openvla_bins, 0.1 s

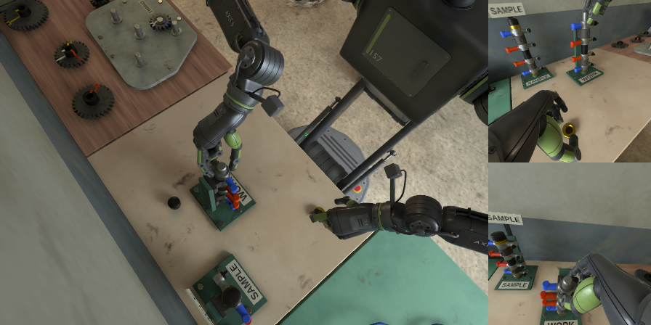R -47 13 625, 10 76 65, -94 27 -18, 18, tips 15 24 124, 15 69 125, 7 45 63, -10 43 56, -22 42 51. L 205 110 769, -25 -11 96, 91 -36 20, 30, tips 15 -16 109, 16 -77 109, 6 -44 74, -10 -40 66, -21 -39 59. Camera 796, 6 -37 -93

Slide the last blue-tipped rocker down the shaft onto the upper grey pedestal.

129 128 129 128 128 128 64 128 128 128 128 128 128 128 127 130 128 127 131 128 127 129 128 128 128 128 128 128 68 129 125 127 129 130 128 128 128 126 128 128 126 128 128 127
